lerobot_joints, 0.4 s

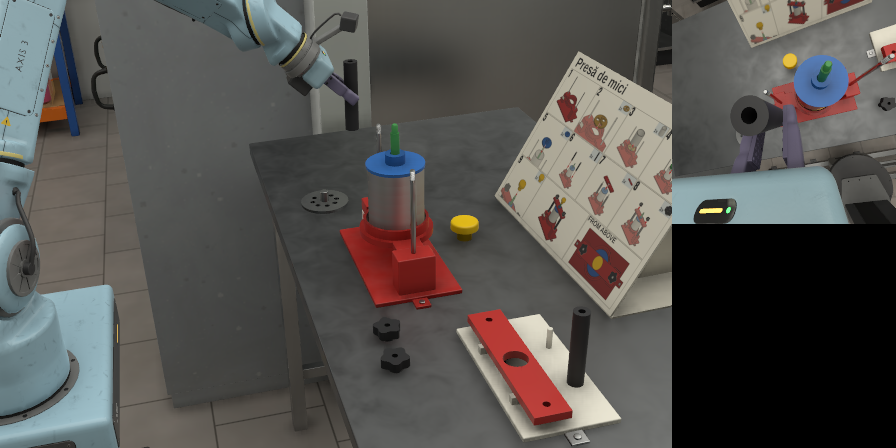R joints -66 33 -39 100 157 -23 73, 587 313 269, 71 -5 -70, -8 -100 0, 20. Torso joints 529. Base. Camera 309 -951 736, 17 87 -47, 97 -22 -5
{"j1.pos": -66.5, "j2.pos": 33.2, "j3.pos": -38.7, "j4.pos": 99.7, "j5.pos": 157.3, "j6.pos": -23.1, "j7.pos": 73.5, "grip.pos": 28, "t1.pos": 529.2, "forward.pos": 0.0, "left.pos": 0.0, "turn_left.pos": 0.0}

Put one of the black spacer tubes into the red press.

{"j1.pos": -63.0, "j2.pos": 34.5, "j3.pos": -32.7, "j4.pos": 94.5, "j5.pos": 154.1, "j6.pos": -28.0, "j7.pos": 79.6, "grip.pos": 0, "t1.pos": 529.8, "forward.pos": 0.0, "left.pos": 0.0, "turn_left.pos": 0.0}
